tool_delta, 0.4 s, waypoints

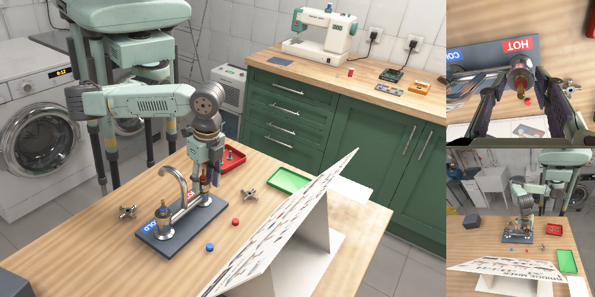R -16 593 704, 0 100 -1, 71 1 70, 47. Base. Camera 681, 3 56 83, 100 -6 0

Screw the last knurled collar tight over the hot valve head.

R500501501500500478487 B500500500
